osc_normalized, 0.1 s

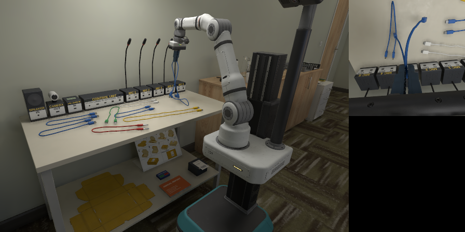R -56 -595 1113, 0 -18 -98, 100 -2 0, 4. Base. Camera 878 497 1301, -60 -70 -38, -77 64 3

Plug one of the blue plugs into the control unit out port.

[-0.051, 0.018, 0.081, 0.000, 0.000, 0.000, 1.00, 0.000, 0.000, 0.000]
